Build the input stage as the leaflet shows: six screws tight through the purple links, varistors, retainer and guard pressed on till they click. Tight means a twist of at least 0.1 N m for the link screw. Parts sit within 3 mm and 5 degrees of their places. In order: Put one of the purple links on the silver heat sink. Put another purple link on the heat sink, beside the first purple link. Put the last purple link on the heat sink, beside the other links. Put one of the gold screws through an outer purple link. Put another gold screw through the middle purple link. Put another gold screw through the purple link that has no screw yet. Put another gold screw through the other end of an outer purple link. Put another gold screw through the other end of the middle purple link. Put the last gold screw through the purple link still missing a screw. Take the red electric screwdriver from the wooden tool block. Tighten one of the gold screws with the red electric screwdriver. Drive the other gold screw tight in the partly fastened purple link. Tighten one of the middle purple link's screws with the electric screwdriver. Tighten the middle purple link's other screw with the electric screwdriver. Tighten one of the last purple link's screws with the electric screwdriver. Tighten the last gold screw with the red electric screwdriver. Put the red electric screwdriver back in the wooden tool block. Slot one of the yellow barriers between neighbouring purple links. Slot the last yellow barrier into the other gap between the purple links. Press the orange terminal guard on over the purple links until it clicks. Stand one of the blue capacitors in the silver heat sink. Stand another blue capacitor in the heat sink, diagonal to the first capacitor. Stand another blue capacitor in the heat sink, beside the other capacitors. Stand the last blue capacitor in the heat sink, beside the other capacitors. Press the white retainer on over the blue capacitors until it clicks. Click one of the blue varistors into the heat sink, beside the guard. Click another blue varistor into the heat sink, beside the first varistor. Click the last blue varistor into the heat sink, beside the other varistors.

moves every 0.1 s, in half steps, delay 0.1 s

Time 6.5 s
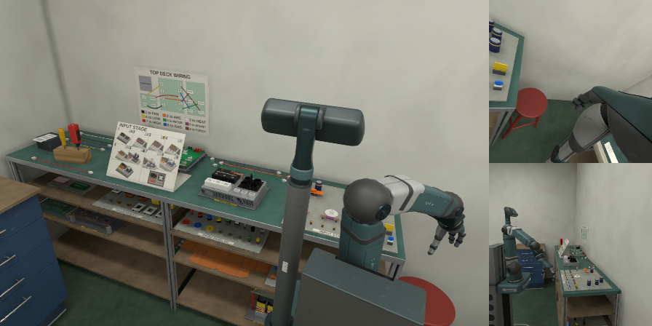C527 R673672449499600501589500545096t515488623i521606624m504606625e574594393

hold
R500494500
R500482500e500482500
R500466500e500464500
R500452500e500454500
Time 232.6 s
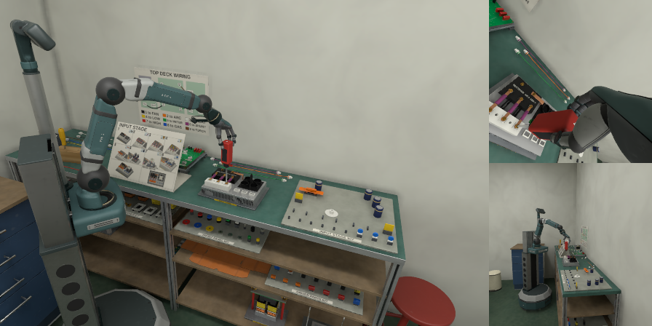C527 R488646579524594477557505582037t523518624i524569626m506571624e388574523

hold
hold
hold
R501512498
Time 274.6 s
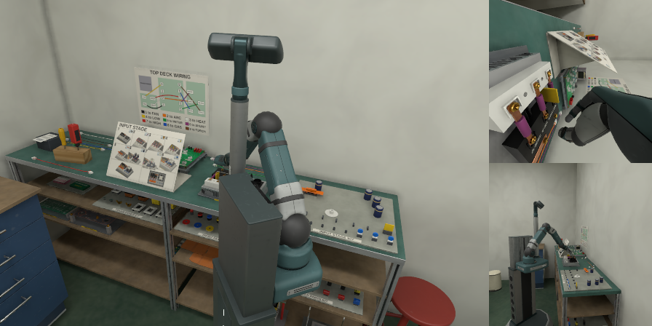C527 R489686603527568569411490545005t515533625i515561625m507543574e526591496

R511500506
hold
hold
hold
B500500499
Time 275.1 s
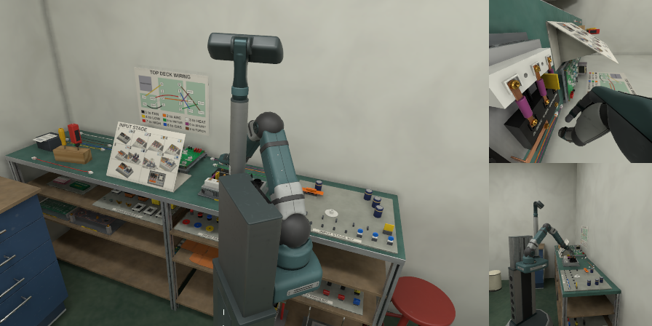C527 R492686605528568568412490546005t515533625i515561625m507543574e526591496

B500500496
B498500489
B496500480
R502500500 B494500472
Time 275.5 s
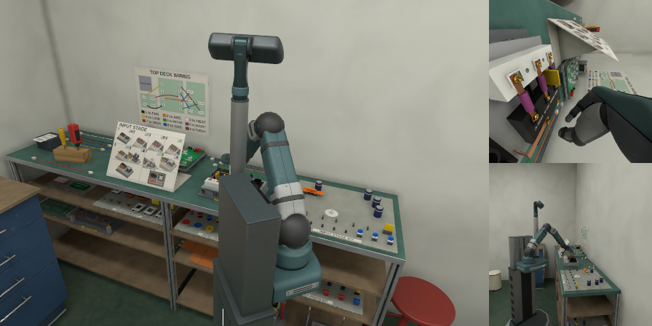C527 R497686606531568567414490549005t515533625i515561625m507543574e528591496

B493500466
R502500500 B491500458
B490500451
B489501444
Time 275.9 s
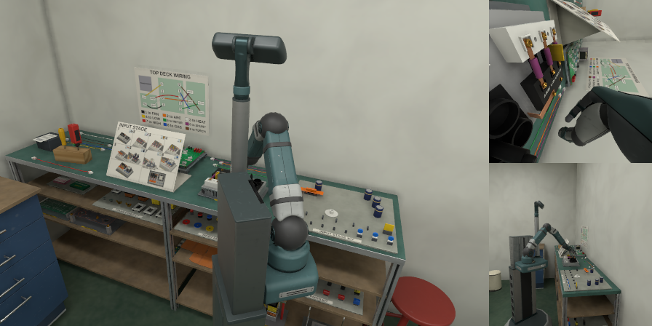C527 R514686608539568563420490560005t515533625i515561625m507543574e531591495

R502500499 B488501438
B486501432
B485501427
B484501422
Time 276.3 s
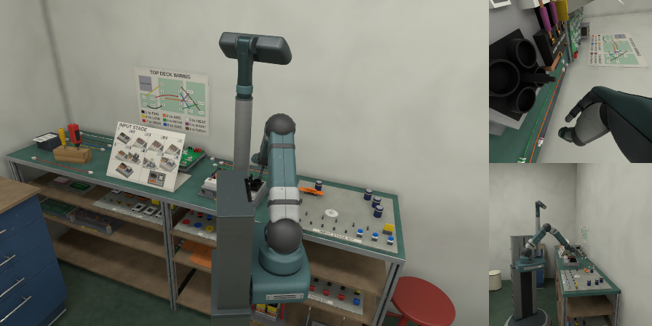C527 R542686606550567554433490574005t515533625i515561625m507543574e537591492

B484501419
R502498499 B484501416
B483502414
B483502413
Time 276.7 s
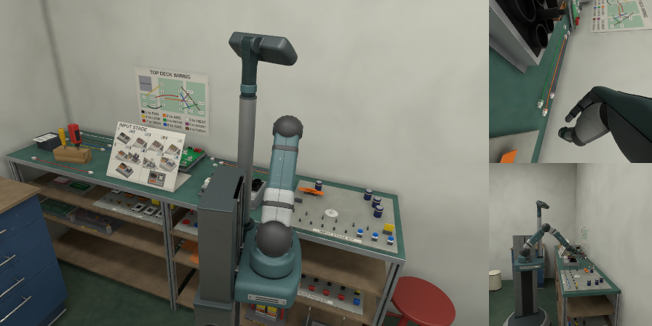C527 R576686597562567540453490588005t515533625i515561625m507543574e543591488

B483502414
R500500500 B483502415
B483502415
B484502419
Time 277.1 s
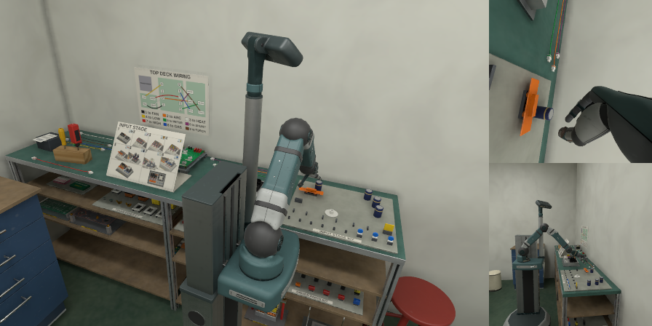C527 R607686579570568524476490597005t515533625i515561625m507543574e548591481

B485502422
B486502425
B487502429
B487502435
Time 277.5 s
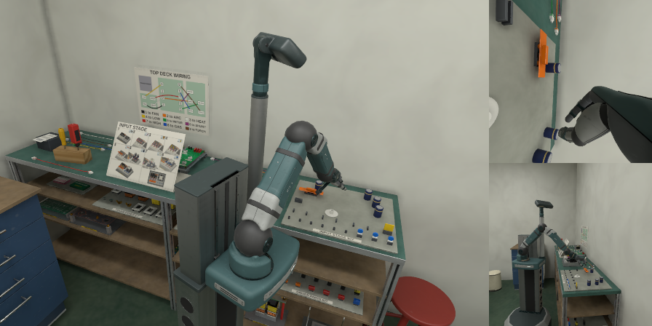C527 R630686558573567508498490600005t515533625i515561625m507543574e551591475

R500500500 B488502441
B490502448
B492501455
R500500500 B493501461
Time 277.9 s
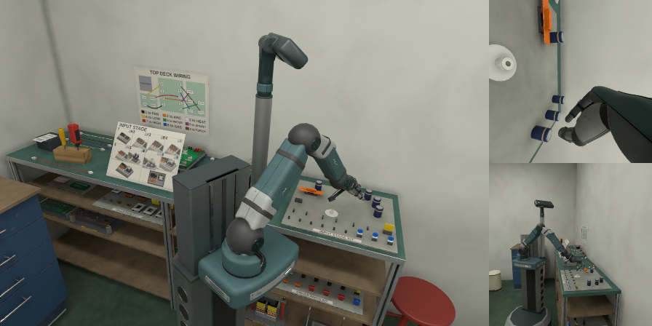C527 R642686540574568497513490599005t515533625i515561625m507543574e552591470

B494501468
B496501477
B498501485
R498500502
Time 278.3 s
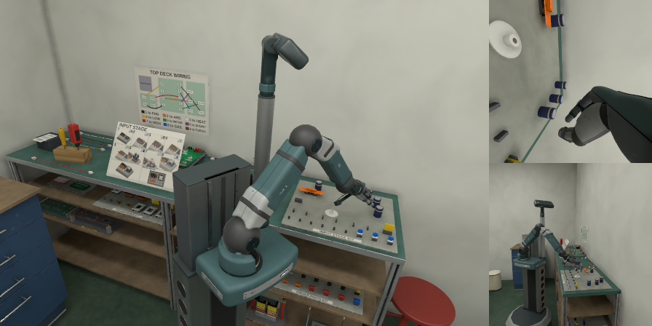C527 R647686532573568492520490598005t515533625i515561625m507543574e553591468

hold
hold
hold
B500500500
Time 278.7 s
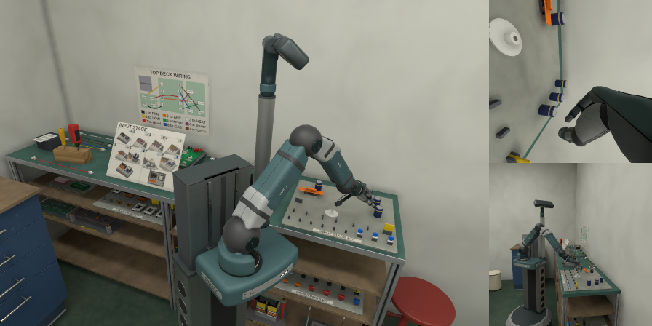C527 R647686532573568492520490597005t515533625i515561625m507543574e553591468

hold
hold
hold
R520512482500504500500
R540526462500510502500
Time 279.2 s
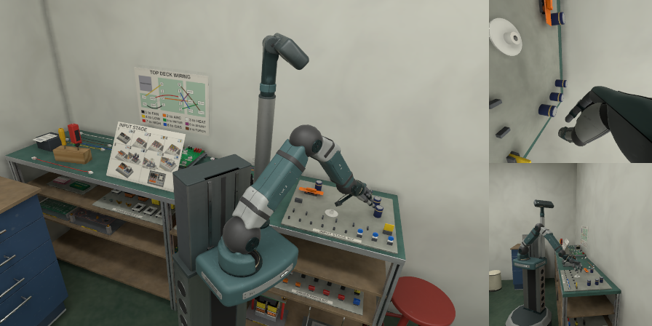C527 R648686531573568491521490597005t515533625i515561625m507543574e554592468

R558538445500514502500
R560540440500514502500
R552534443500512502500
R541528454500510502500
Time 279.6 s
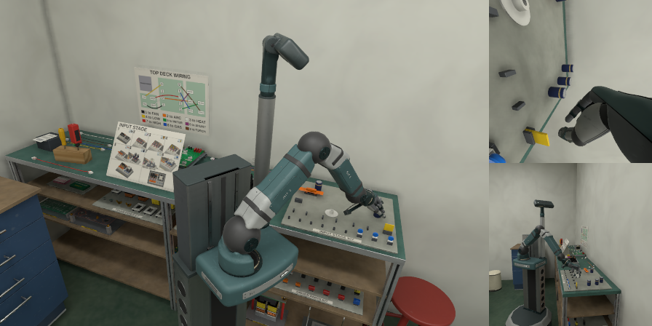C527 R659694519571569484530491595005t515533625i515561625m507543574e561597466

R523516472500506500500
hold
hold
hold
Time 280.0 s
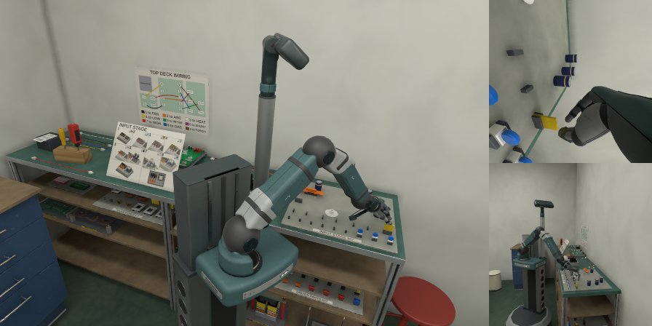C527 R662696516570569482533491594005t515533625i515561625m507543574e563599466

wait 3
R502504498
R504512498
R504518498500502502500
R504520498
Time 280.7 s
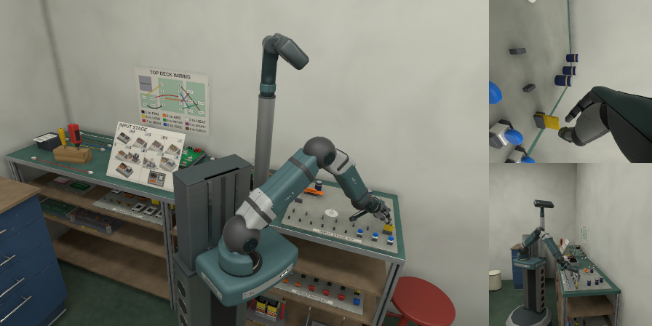C527 R663698516570569482533491594005t515533625i515561625m507543574e564600466

R502522500
R500526500
R500518500
hold
